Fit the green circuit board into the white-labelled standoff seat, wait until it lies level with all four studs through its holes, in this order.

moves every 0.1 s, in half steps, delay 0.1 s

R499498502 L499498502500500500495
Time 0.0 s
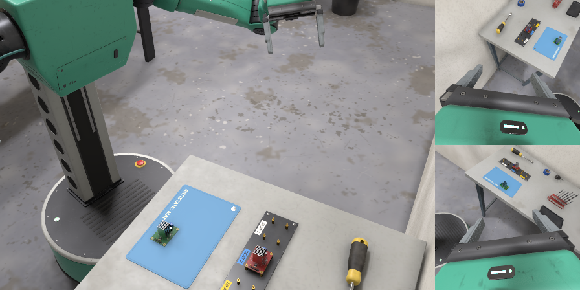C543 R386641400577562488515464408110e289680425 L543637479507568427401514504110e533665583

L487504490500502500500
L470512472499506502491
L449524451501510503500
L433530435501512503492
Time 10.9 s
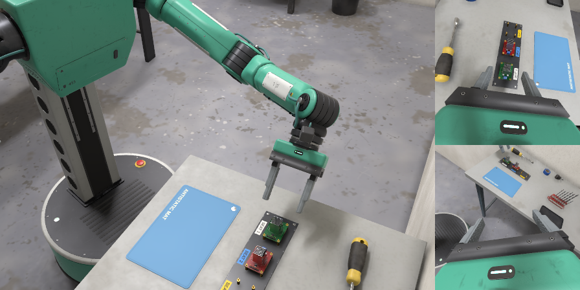C543 R386642399577563488515464408110e289680425 L529683398464570438413498549066e515667516

L519428536
L512444527
L508468518
L502488508
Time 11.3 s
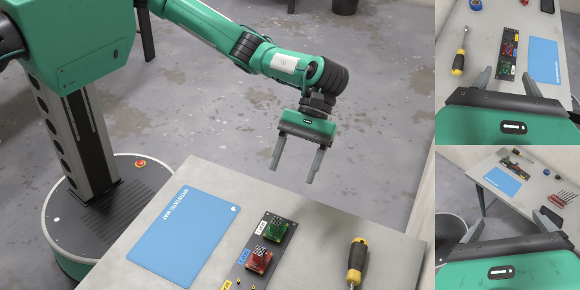C543 R386641399577562488515464408110e289680425 L533667406464570438413498549070e520661521

hold
hold
hold
hold
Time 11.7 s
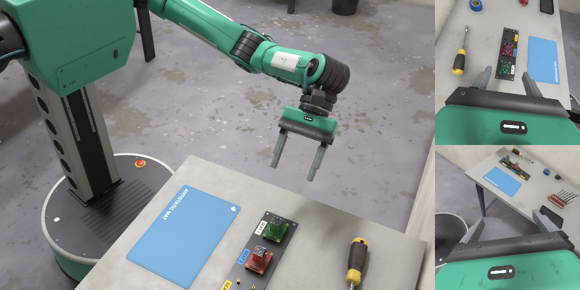C543 R386642399577563488515464408110e289680425 L533667406464570438413498549070e521661521

hold
hold
hold
hold
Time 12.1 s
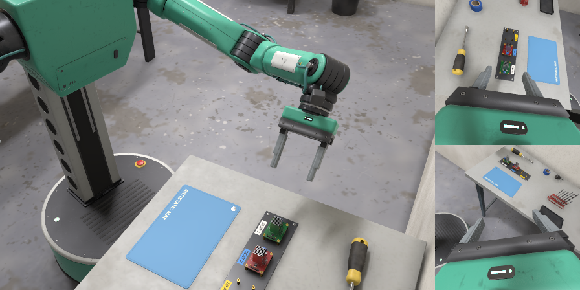C543 R386641399577563488515464408110e289680425 L533667406464570438413498549070e520661521

hold
hold
hold
hold
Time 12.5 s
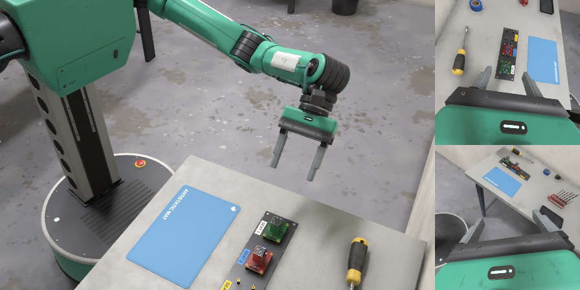C543 R386641399577563488515464408110e289680425 L533667406464570438413498549070e520661521

done
